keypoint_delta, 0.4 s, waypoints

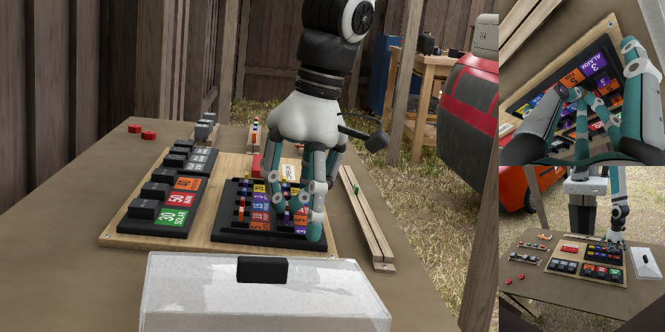R 72 247 739, -14 99 0, -99 -14 4, 2, tips 0 -7 145, 89 -29 145, 5 8 147, -6 8 146, -95 -31 143. Base. Camera 1153, 2 26 96, 100 -8 0

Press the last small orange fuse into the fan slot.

R500502500497500501506501500t500500501i500500500m500500501r501500500l499500500 B500500500
